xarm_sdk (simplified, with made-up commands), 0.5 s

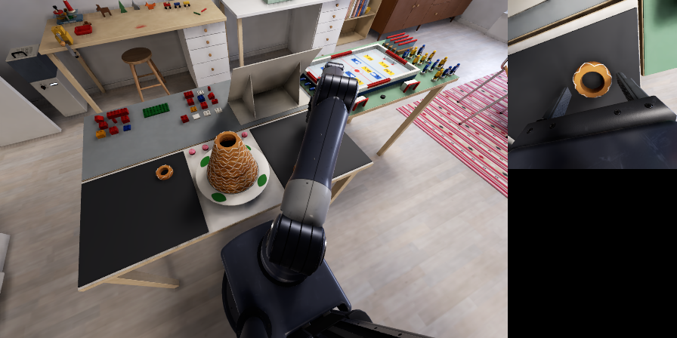R 542 -440 39, 0 0 -100, 0 -100 0, 89. Base. Camera 5 124 694, 50 -22 -84, -40 -92 0
arm.set_servo_cartesian([542.0, -439.8, 39.2, -179.8, 0.2, 0.2])
arm.set_gripper_position(685)
base.move(0.0, 0.0, 0.0)

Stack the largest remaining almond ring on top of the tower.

arm.set_servo_cartesian([541.7, -440.1, 26.6, -179.9, 0.2, 0.2])
